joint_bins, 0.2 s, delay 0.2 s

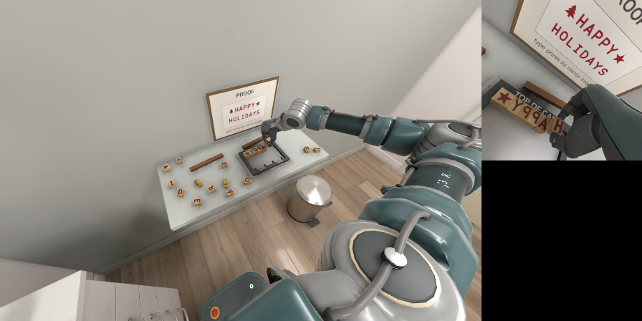R joints 76 86 -86 109 65 -48 34, 507 -392 904, 0 -1 -100, 100 -3 0, 11, tips 15 28 124, 16 64 125, 7 45 63, -10 42 56, -22 41 51. Torso joints 667. Camera 120 -43 1384, 56 -31 -77, -49 -87 0

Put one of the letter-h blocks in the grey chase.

127 129 128 130 123 128 134 0 128 128 128 128 128 128 128 128 128 128 128 128 128 128 128 128
